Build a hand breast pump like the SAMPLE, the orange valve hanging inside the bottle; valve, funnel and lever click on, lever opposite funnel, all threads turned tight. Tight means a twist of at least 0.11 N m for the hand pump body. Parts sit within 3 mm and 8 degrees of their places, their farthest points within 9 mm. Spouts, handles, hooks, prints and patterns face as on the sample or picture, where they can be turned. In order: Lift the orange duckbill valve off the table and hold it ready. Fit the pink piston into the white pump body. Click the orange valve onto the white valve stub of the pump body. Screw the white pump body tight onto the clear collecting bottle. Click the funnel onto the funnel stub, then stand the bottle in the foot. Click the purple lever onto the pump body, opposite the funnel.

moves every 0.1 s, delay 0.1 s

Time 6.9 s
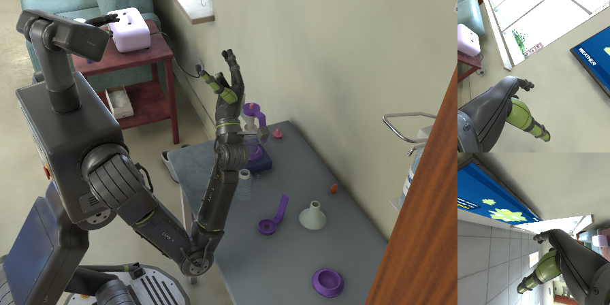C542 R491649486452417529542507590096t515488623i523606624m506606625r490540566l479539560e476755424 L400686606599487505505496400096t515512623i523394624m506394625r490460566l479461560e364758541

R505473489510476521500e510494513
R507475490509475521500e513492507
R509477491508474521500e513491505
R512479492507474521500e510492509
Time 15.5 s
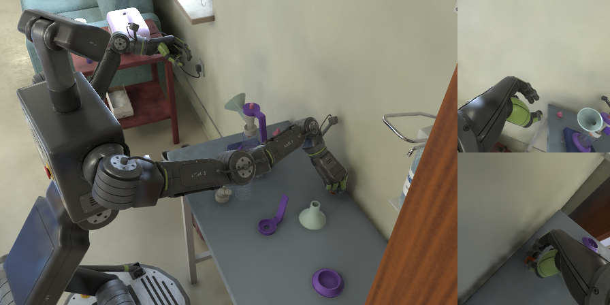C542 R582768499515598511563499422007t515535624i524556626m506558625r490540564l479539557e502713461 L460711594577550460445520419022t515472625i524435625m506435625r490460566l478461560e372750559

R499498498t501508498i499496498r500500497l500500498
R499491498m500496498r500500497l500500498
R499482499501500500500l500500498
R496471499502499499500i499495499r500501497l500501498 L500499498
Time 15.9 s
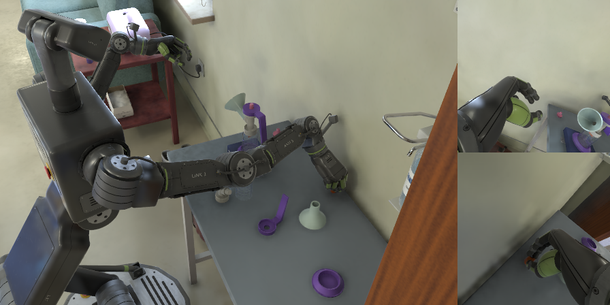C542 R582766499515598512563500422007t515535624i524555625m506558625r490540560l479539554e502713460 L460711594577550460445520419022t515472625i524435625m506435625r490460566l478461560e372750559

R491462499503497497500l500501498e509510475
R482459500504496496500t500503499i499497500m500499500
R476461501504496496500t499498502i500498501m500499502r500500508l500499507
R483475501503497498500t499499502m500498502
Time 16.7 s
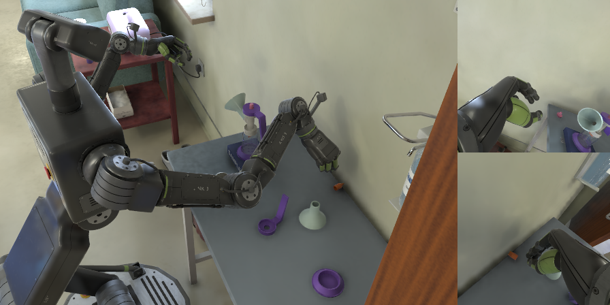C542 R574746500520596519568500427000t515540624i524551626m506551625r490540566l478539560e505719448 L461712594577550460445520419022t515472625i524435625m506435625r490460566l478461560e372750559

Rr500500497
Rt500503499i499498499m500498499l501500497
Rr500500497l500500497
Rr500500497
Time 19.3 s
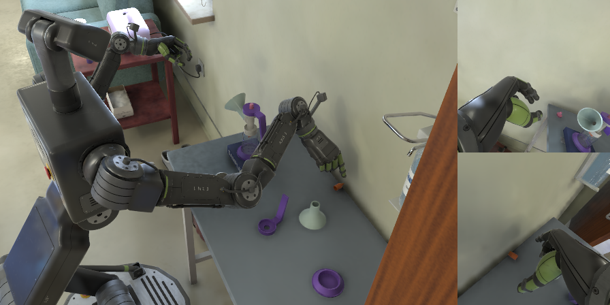C542 R574746500520596519568500427069t515490623i515604624m506544575r490541565l478540559e505719448 L460712594577550460445520419022t515472625i524435625m506435625r490460566l478461560e372750559

R507515497503504495500t499513500i499487500
R508517498503503496500t500511500i500489500
R508520498503503497500t500512500i500488500
R509519498503503497500t500513500i500488500
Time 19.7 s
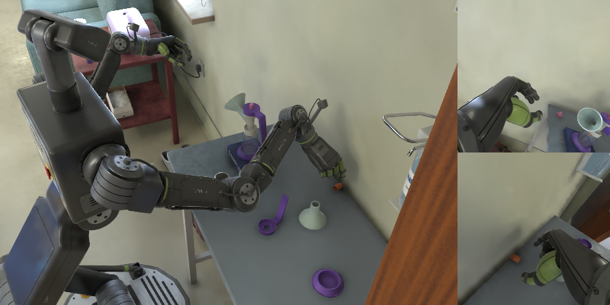C542 R577751499526594521565499424044t515507625i515589625m506544575r490540566l479539559e504722447 L460711594577550460445520419022t515472625i524435625m506435625r490460566l478461560e372750559

R509519498502502496500t500510500i500488500
R508518499502502496500t500500499i500495500
R506517500502503497500t500502499i500495499m500500498r500500499l500500499
R505514501502502497500t500501500i500496500m500500499r500501500l500500501
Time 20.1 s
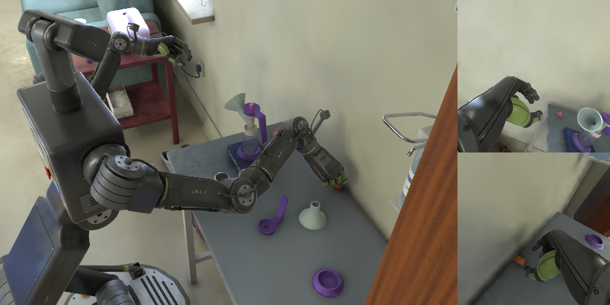C542 R581761499532592524562499421023t515521624i515574626m506544575r490540566l479539559e502724448 L460712594577550460445520419022t515472625i524435625m506435625r490460566l478461560e372750559

R503508501502501498500i500496500r500500501l500500501
Rt500503500i500497500m500500501r500500501
Rt500503499i500497499r500500499l500500499
Rt500502500i500499500r500500499l500500499
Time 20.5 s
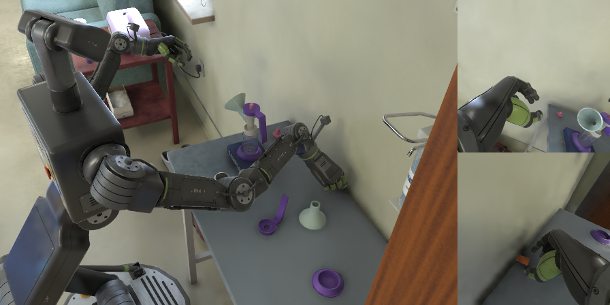C542 R583765500535590525560499420019t515523624i516570625m506543574r490540566l479539560e501725450 L460712594577550460445520419022t515472625i524435625m506435625r490460566l478461560e372750559

R500499498t500502500i500498500
R501503499500500501500t500506499i500493499m500500498r500500498l501500498
R503507500t500500501i499500500m500500501r500500501l501500500
R504510501501501501500m500500501r500500501
R504511502t500497501
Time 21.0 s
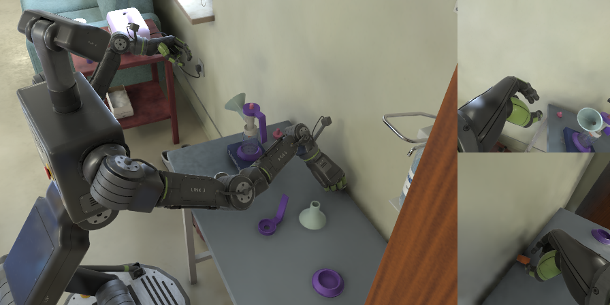C542 R584767500534591525560500420012t515527624i515566625m506543573r490540565l479539558e501724451 L460711594577550460445520419022t515472625i524435625m506435625r490460566l478461560e372750559

R503510502t500499500l500500501
R503508501
R501504500
hold
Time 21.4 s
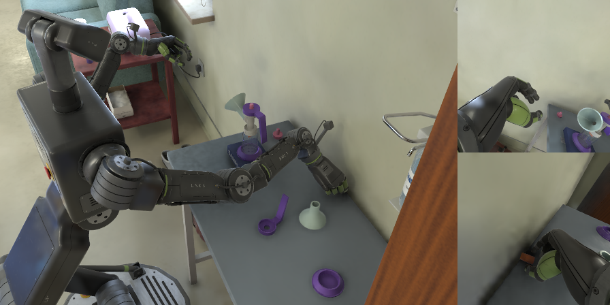C542 R586772501533591525559501419017t515524625i515569625m506543574r490540566l479539560e500722455 L460712594577550460445520419022t515472625i524435625m506435625r490460566l478461560e372750559

hold
R500500498t500506500i500496500
hold
Ri500496500
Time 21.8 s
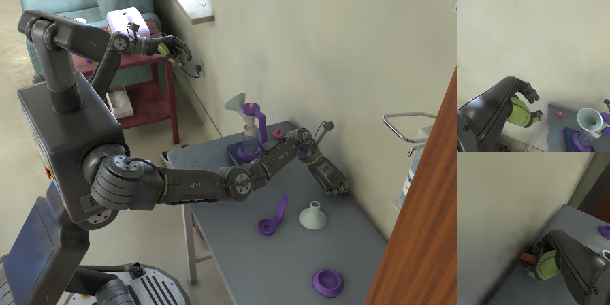C542 R586772502534591525559501419014t516527625i515568625m506543574r490540566l479539560e500722456 L460711594577550460445520419022t515472625i524435625m506435625r490460566l478461560e372750559

Rt499505500i500496500
Rt499505500i500496500
Rt499505500i500495500
Rt499506499i500495500
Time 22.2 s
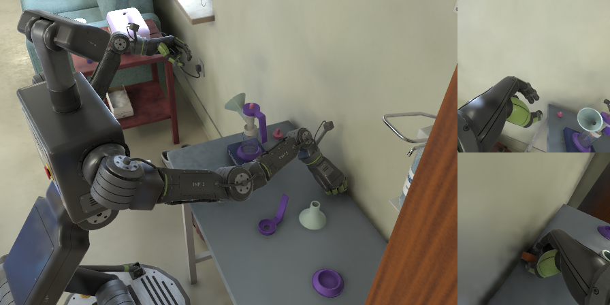C542 R586772502533591526559501419007t516532625i515563625m506543574r490540566l479539560e500721456 L460712594577550460445520419022t515472625i524435625m506435625r490460566l478461560e372750559

Rt499503499i500499500
Rt500508497i501494498m500500499r500500499l500500499
Rt501512496i502490496m500500497r500500497l500500497
Rt501514496i502488496l501500497
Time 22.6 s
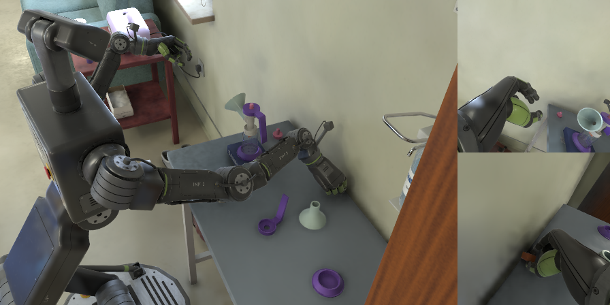C542 R586772502533591525559501419005t516533625i515562626m506543574r490540566l479539560e500721456 L460712594577550460445520419022t515472625i524435625m506435625r490460566l478461560e372750559

Rt500511497i501490497m500500497r500500497
Rt500510497i501492497m500500497r500500497l501501497
Rt500505499i501495499m500500497
Rt500506498m500500497r500500497l500500498
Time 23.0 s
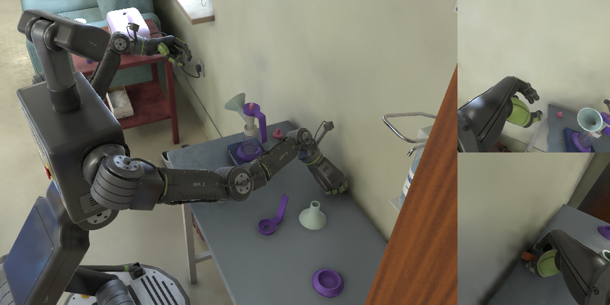C542 R586772502533591525559501419003t516534624i515562625m506544570r490540562l479540555e500722456 L460711594577550460445520419022t515472625i524435625m506435625r490460566l478461560e372750559

R499498498t500508498i501492498m500500497r500500497l500500498
R497492497t500509497i501490497m500500497
R495483494t500505498i500494498m500500497r500501498l500501498
R497478484m500501498l500501499
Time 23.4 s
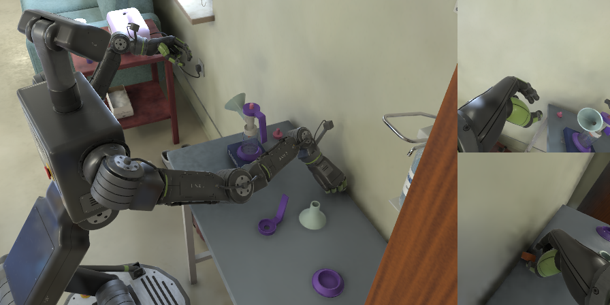C542 R585770501533591525559501419004t516534624i515562625m506544566r490540559l479540553e500722454 L461712594577550460445520419022t515472625i524435625m506435625r490460566l478461560e372750559

R502477473500499500500t501506498r500502500l500501500
R506483461500493500500t501508498i501494498r499502500e510509455
R508489453500487500500t501507499i501495499m500500499r499501499e508511442
R507494449500480501500t501508498i501493498l500500499e503511433
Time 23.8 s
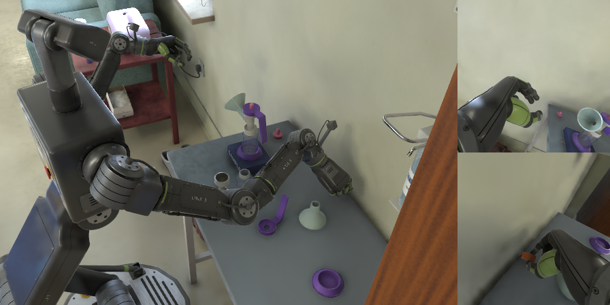C542 R586762488532591527564500423005t516534624i515561625m506545565r490542558l478541553e503726440 L460711594577550460445520419022t515472625i524435625m506435625r490460566l478461560e372750559

R504497448500475501500t501506499i501495499e498507429
R501499447500473500500t501507498i501493498m500500501e493501427
R499501446501473500500t501506498i501494498r500500501l501500501e490494430
R498504447501473500500t501508498i501493498e487488435
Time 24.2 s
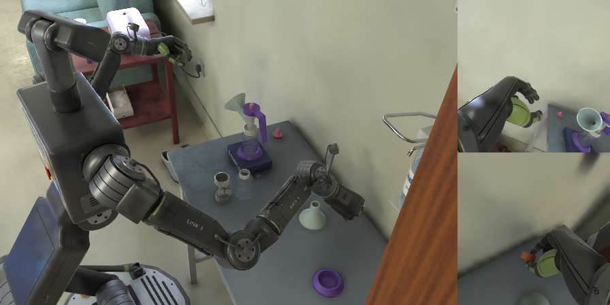C542 R587762466519591536588501452004t516534624i516562625m506545565r490542557l478541552e503729410 L461711594577550460445520419022t515472625i524435625m506435625r490460566l478461560e372750559

R496507449500473500500t500506498i500494498m500500499r500501500
R495509455500473501500t501508498i501493498l500500499
R496510463500474501500t500506498i500494498
R497510476501477500500m500500501l501500500
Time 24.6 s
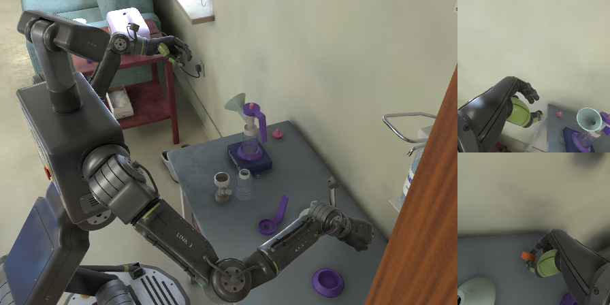C542 R585765446502591541600502490004t516534624i515562625m506545564r490543558l478541552e497723385 L461711593577550460445520419022t515472625i524435625m506435625r490460566l478461560e372750559

R498509487501481500500t500508498i501493498m500500501
R498505495500489500500t501509498i501492498m500500499l500501500
Rt501508498i501493498r500500499
Rt501506499i501494499l500500499
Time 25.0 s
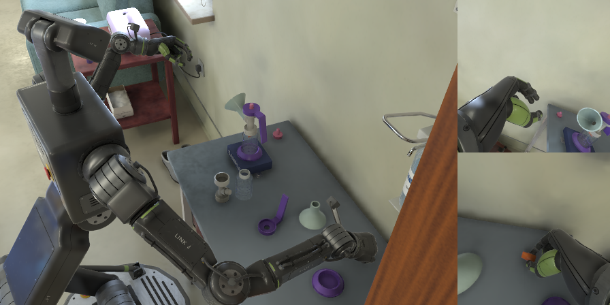C542 R585769441493591541599502512004t516534624i515562625m507545564r490543557l479541552e496720381 L461711594577550460445520419022t515472625i524435625m506435625r490460566l478461560e372750559

Rt501505499m500500501l500499500
R499499500m500500502r500499501l501499501
hold
R499500500t500506498
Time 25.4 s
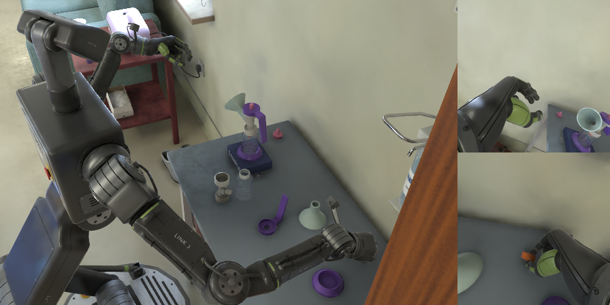C542 R584769441493591541599502513005t516534625i516562625m507545565r490542557l478541552e496720381 L461711594577550460445520419022t515472625i524435625m506435625r490460566l478461560e372750559

R499503500
R499506500
R499507500
R499505500
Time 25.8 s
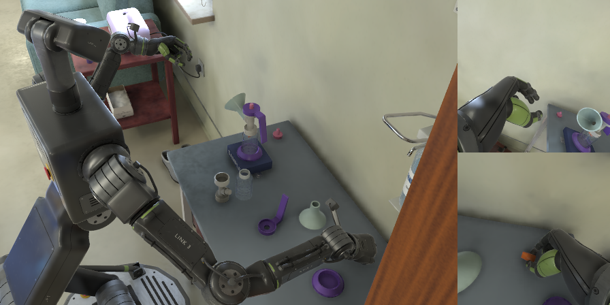C542 R584770441493591541599502513005t516534624i516562625m507545565r490542558l479541553e496721382 L461711594577550460445520419022t515472625i524435625m506435625r490460566l478461560e372750559

hold
Rt500503499i500497499
Rt500501500i500499500
Rt500498500i500502500
Rt500496500i500504500
Rt500492500i500508500m500500502r500499502l500499501
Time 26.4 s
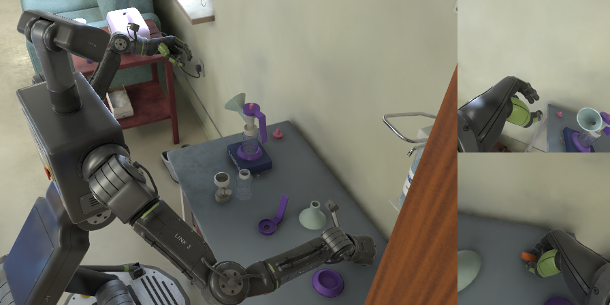C542 R584772441493591541599502513006t516532625i515562626m507545565r490542558l479541553e496722382 L461711594577550460445520419022t515472625i524435625m506435625r490460566l478461560e372750559

Ri500508500m500498504r500500503
Ri499507500m500500503r500500504l501498503
Rt499499500i499505500m500500506r500500504l500499505
Rr500500503l500500504
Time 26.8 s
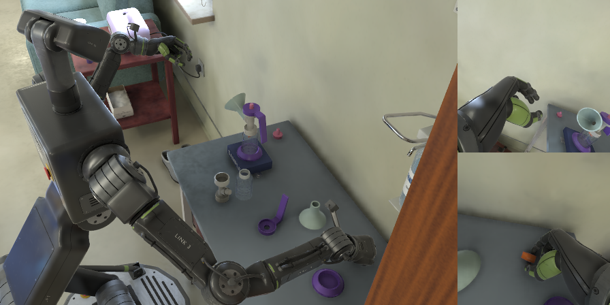C542 R584772441493591541599502513016t516525625i516569625m507543568r490541560l478540554e496722382 L461711594577550460445520419022t515472625i524435625m506435625r490460566l478461560e372750559

R499498500m500500502r500500502l500500503
R499497500498500499500i500499500m500500502r500499503l501500502
R499495502493500499500t500503499i500497500r500499502
R498495504486500498500t501508498i501492499m500500499r500499499l500501499
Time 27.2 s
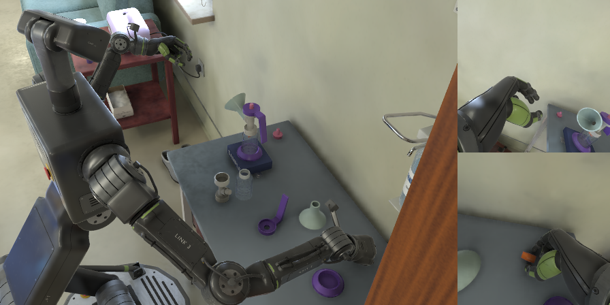C542 R584772441494592540599501513018t515525625i515573625m507544572r490541565l479539559e496721382 L461711594577550460445520419022t515472625i524435625m506435625r490460566l478461560e372750559

R498495506479500497500t500501500i500499500m500500501r500500501l500501500
R498495507475500497500t500497500i500499500r500500501l500500501
R499495507473500496500
R499497507473500496500t500497500
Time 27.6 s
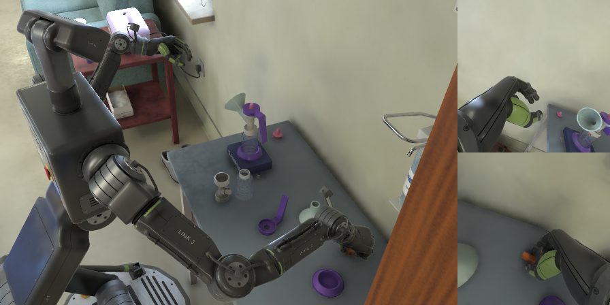C542 R584771441497599512599502512014t515528624i515569625m507544574r490540566l479539559e500720386 L461711594577550460445520419022t515472625i524435625m506435625r490460566l478461560e372750559

R499499506473500496500
R498500506473500497500
R498500506474500497500
R499501506474500496500
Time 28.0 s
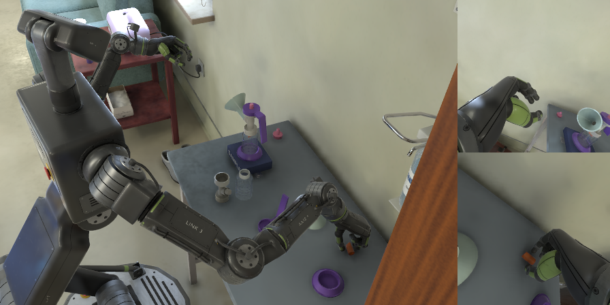C542 R584770443502596472599501511016t515525624i515569625m507544574r490540566l479539560e505721398 L461711594577550460445520419022t515472625i524435625m506435625r490460566l478461560e372750559

R499502506473500496500
R498502506476500497500
R499501504481500497500
R499501501488500498500
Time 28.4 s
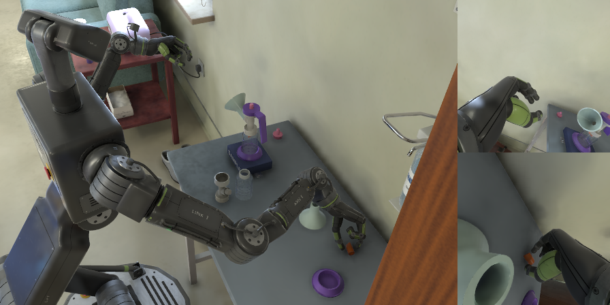C542 R584771444506579439599500511016t515525624i515569625m507544574r490540566l479539560e508722412 L461711594577550460445520419022t515472625i524435625m506435625r490460566l478461560e372750559

R499500500495500499500
hold
R499499499500500500500
hold
